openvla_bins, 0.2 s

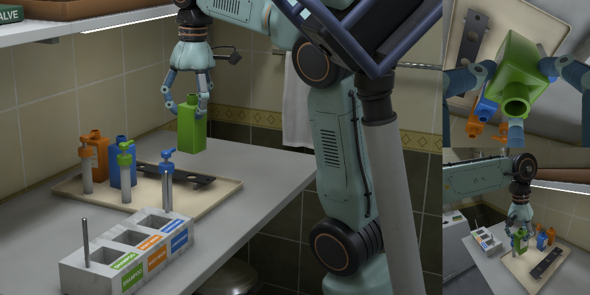R -63 -82 1354, -3 95 31, -56 25 -79, 47, tips 0 -29 145, 28 16 145, -29 16 145. Base. Camera 1428, 0 -95 -32

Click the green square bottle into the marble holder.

126 114 102 125 165 138 57 128 128 128 128 128 128 128 128 128 128 128 128
